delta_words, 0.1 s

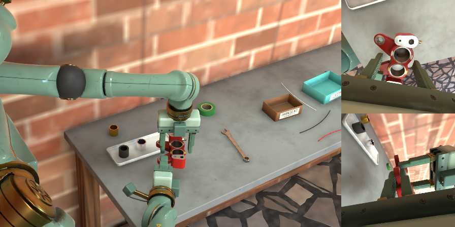R 35 947 1056, 4 0 100, 1 -100 0, 12. L 68 932 1102, 0 100 1, 100 0 7, 66. Camera 1071, 3 59 80, 100 -6 0

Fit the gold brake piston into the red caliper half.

R up 2 tipaway 0 close 12 L left 12 up 33 away 12 ccw 3 close 14
